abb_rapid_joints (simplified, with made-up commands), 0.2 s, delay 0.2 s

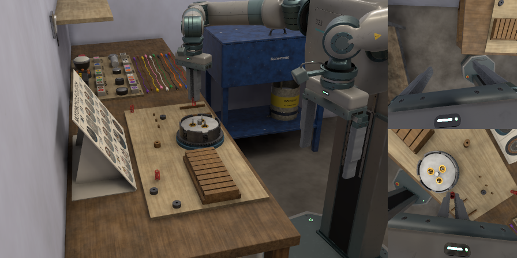R joints 72 64 -73 131 -95 96 36, 449 -320 947, 0 0 -100, 50 -87 0, 14. L joints -27 121 27 124 112 -73 45, 455 391 1081, 0 0 -100, 0 -100 0, 128. Torso joints 717. Base. Camera 1021 976 1552, -36 -81 -46, -91 41 -2
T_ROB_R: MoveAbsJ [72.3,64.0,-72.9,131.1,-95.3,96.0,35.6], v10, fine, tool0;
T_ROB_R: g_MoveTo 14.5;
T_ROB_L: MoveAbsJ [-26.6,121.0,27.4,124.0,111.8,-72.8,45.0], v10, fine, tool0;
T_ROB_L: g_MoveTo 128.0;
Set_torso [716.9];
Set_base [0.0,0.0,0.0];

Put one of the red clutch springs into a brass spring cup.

T_ROB_R: MoveAbsJ [72.5,54.8,-74.0,132.6,-96.4,97.9,45.9], v200, fine, tool0;
T_ROB_R: g_MoveTo 0.0;
T_ROB_L: MoveAbsJ [-26.5,120.9,27.3,124.1,111.8,-72.8,45.1], v10, fine, tool0;
Set_base [0.1,0.1,0.0];
